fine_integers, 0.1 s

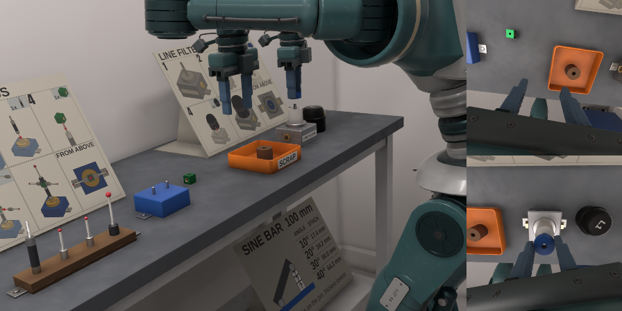R 462 -59 135, 0 1 -100, 39 -92 -1, 34. L 400 201 160, 0 0 -100, 5 -100 0, 55. Base. Camera -503 1033 428, 71 -64 -30, -68 -73 -8
46185,-5918,13465,-30705,-6295,-81,3375,39995,20129,15972,-31391,-814,3,5467,0,0,0

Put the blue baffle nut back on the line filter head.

46185,-5918,12365,-30710,-6296,-77,1944,39990,20130,15967,-31391,-818,12,5467,-21,15,0
